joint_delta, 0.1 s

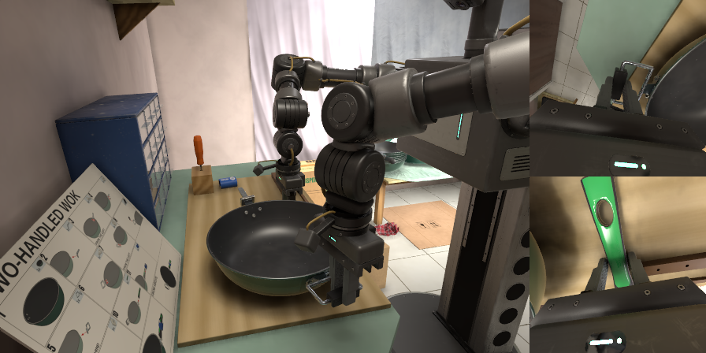R joints 100 14 -113 102 -67 5 -6, 498 -109 26, 0 0 -100, 6 -100 0, 37. L joints 116 41 -124 105 -69 14 -13, 516 330 104, 0 0 -100, 27 -96 0, 19. Torso joints 598. Base. Camera 699 729 475, -15 -92 -36, -98 18 -5

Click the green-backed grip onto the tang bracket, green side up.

R500500500500500500500463 L500500500500500500499481 B500500500
